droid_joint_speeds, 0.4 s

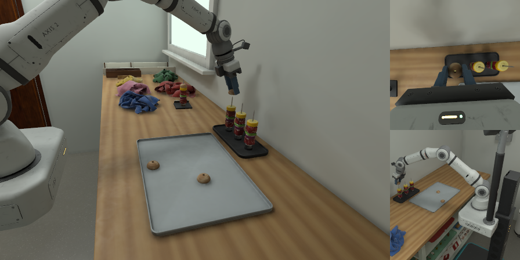R joints -18 46 68 -10 45 -158, 776 208 184, 38 0 -93, 3 -100 1, 34. Torso joints 543. Base. Camera 334 -575 412, 31 85 -42, 94 -33 4

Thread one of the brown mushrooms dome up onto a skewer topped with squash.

[0.00, 0.07, 0.08, -0.03, -0.14, 0.04, 0.71, 0.000, 0.000, 0.000, 0.000]
